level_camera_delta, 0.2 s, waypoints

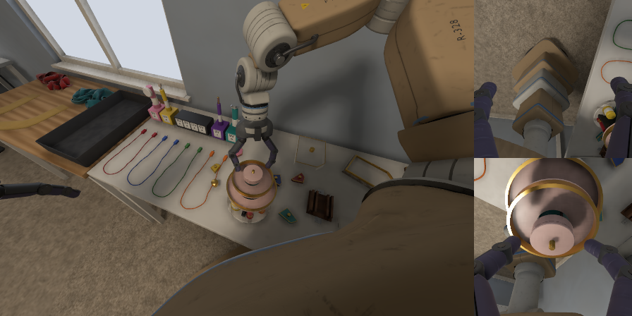R 47 379 270, 3 96 -29, 99 1 13, 72, tips 0 -45 146, 0 44 146. L -339 290 69, 0 100 0, 20 0 98, 126, tips 0 75 146, 0 -74 147. Base. Head -29 52. Camera 612, 0 79 62, 100 0 0

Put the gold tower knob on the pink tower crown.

R498472508500500500501t500499500 L500500500t500500500i500500500 B500500500
